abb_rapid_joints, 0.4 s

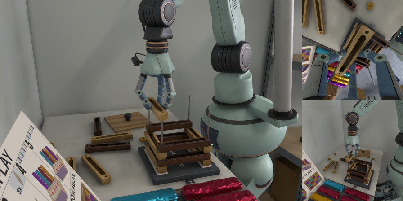R joints -31 5 118 -6 50 -144, 323 196 200, -1 0 -100, -100 2 1, 33, tips 0 -26 147, 20 12 147, -20 13 146. Torso joints 248. Base. Camera 537 885 444, -26 -92 -31, -96 27 0
MoveAbsJ [-31.0,5.0,117.6,-6.0,50.2,-144.5], vmax, fine, tool0;
g_MoveTo 32.8;
Set_thumb [0.0,-25.7,147.0];
Set_index [20.2,12.4,146.7];
Set_middle [-20.0,12.8,146.2];
Set_torso [247.9];
Set_base [0.0,0.0,0.0];

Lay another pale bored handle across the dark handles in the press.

MoveAbsJ [-30.3,10.3,121.1,-6.9,41.4,-143.9], vmax, fine, tool0;
g_MoveTo 18.3;
Set_thumb [0.0,-6.9,138.7];
Set_index [15.2,-0.2,142.2];
Set_middle [-14.6,0.1,141.7];
